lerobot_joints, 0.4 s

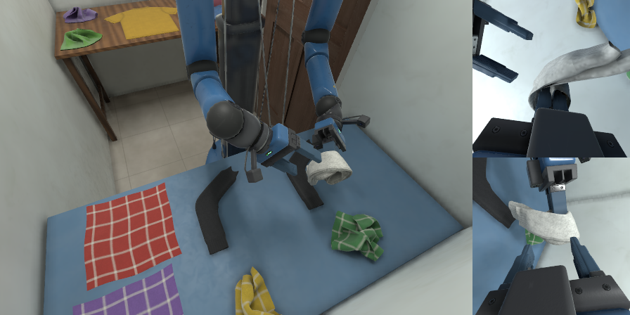R joints 8 -4 115 53 -86 -150, 484 -94 999, 39 75 -54, 28 46 84, 65. L joints -24 -14 98 -60 12 -72, 504 -15 976, 83 -56 1, 37 54 -75, 6. Torso joints 739. Base. Camera 718 -380 1444, -55 25 -79, 39 92 2
{"right_j1.pos": 8.1, "right_j2.pos": -4.1, "right_j3.pos": 115.4, "right_j4.pos": 52.8, "right_j5.pos": -86.1, "right_j6.pos": -149.9, "right_grip.pos": 69, "left_j1.pos": -23.8, "left_j2.pos": -13.8, "left_j3.pos": 98.2, "left_j4.pos": -59.5, "left_j5.pos": 12.1, "left_j6.pos": -72.0, "left_grip.pos": 7, "t1.pos": 739.3, "forward.pos": 0.0, "left.pos": 0.0, "turn_left.pos": 0.0}

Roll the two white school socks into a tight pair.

{"right_j1.pos": 7.8, "right_j2.pos": -3.3, "right_j3.pos": 116.0, "right_j4.pos": 52.7, "right_j5.pos": -86.6, "right_j6.pos": -147.9, "right_grip.pos": 69, "left_j1.pos": -23.2, "left_j2.pos": -14.0, "left_j3.pos": 100.3, "left_j4.pos": -74.6, "left_j5.pos": 12.0, "left_j6.pos": -89.0, "left_grip.pos": 0, "t1.pos": 739.4, "forward.pos": 0.0, "left.pos": -0.1, "turn_left.pos": 0.0}
